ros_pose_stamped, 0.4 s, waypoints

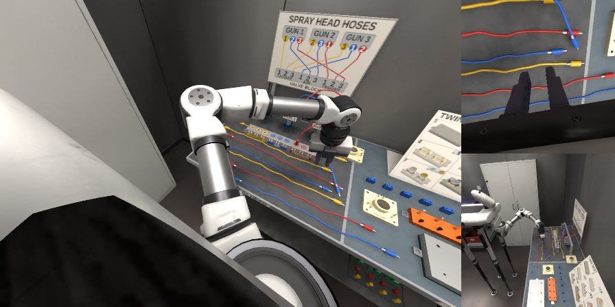R 719 -55 149, 13 -17 -98, 16 -97 19, 22. Base. Camera 237 42 596, 56 36 -75, 53 -85 0
pose: {position: {x: 0.7189, y: -0.0548, z: 0.1495}, orientation: {x: 0.991, y: 0.085, z: 0.057, w: 0.091}}
gripper: {position: 0.0223}
base: {forward: 0.0000, left: 0.0000, turn_left: 0.000}

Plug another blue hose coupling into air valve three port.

pose: {position: {x: 0.7231, y: -0.1478, z: 0.1022}, orientation: {x: 0.968, y: 0.210, z: -0.122, w: 0.064}}
base: {forward: 0.0002, left: -0.0003, turn_left: 0.000}
